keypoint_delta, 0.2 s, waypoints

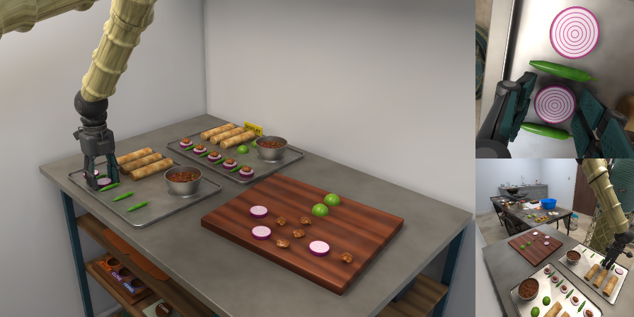R -392 618 1152, 0 100 -1, 74 0 67, 53. Base. Camera 639, 0 43 90, 100 0 0

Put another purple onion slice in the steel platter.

R502480499494500496506500506 B500500500
